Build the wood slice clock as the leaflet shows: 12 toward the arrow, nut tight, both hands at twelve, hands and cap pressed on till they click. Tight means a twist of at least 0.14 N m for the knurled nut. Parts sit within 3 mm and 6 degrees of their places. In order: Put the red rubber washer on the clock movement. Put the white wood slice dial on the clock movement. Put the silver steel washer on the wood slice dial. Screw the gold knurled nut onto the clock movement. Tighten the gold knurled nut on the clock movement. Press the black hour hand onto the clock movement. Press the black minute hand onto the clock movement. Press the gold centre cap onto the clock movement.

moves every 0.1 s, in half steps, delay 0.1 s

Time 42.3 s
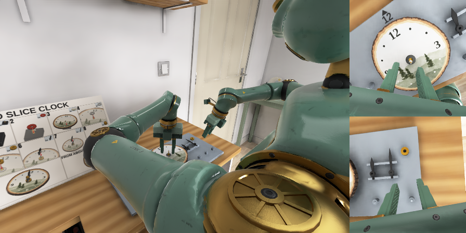C523 R537605426475595518560500580035e621545426 L489604388500600505600500499045e456555319

R463512534490446480500 L435486423520462502500
R465514534492448478500 L433494422520462504500
R469518533496452479500 L433500422520462504500e453510392
R474518532497454481500 L433504422519462506500e462506389
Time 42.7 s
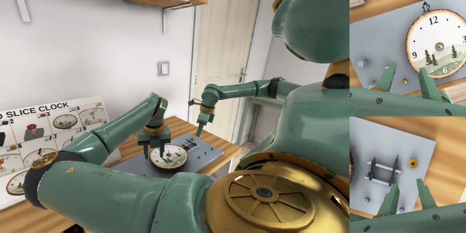C523 R528609434489599502520500598035e606544428 L474601369493597522595500531045e443558295

R479516525499462484500 L437506425517464507500
R485514517500472488500 L443506433515468507500
R492512511501482492500 L453506445511474506500
R497508506503488496500 L463506457509480506500
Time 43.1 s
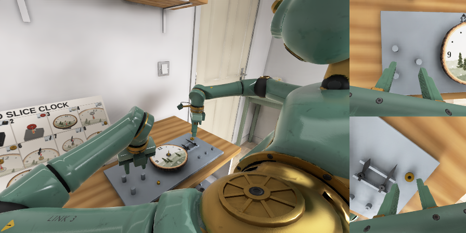C523 R524612438499600499498501600035e595543427 L462603356483594530586499551045e439559274

R500504502502494498500 L475504473505486505500
L485502483502492502500
L494500491502496502500
hold
